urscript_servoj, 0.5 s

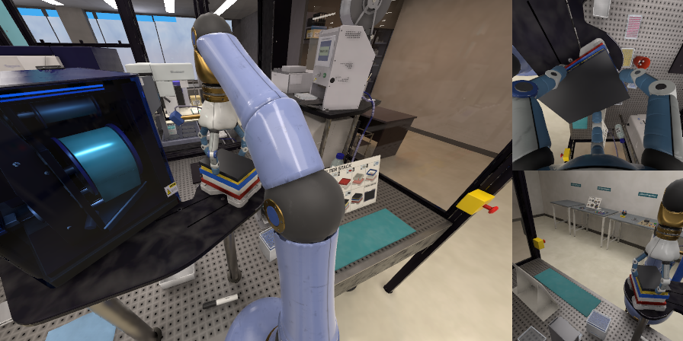R joints 1 8 9 56 1 113 35, 428 51 535, 5 4 -100, 89 -45 3, 90, tips 0 -58 146, 40 21 146, -49 27 146. Torso joints 582. Base. Camera 22 117 765, 76 -31 -57, -38 -92 0
servoj([0.0166, 0.1407, 0.1627, 0.9759, 0.0144, 1.9691, 0.6113])
rq_move(93)
set_thumb([0.000, -0.058, 0.146])
set_index([0.040, 0.021, 0.146])
set_middle([-0.049, 0.027, 0.146])
set_torso([0.582])
set_base([0.000, 0.000, 0.0000])

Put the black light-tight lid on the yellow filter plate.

servoj([0.0157, 0.1455, 0.1628, 0.9752, 0.0117, 1.9709, 0.6113])
rq_move(120)
set_thumb([-0.001, -0.044, 0.146])
set_index([0.038, 0.019, 0.146])
set_middle([-0.034, 0.011, 0.144])
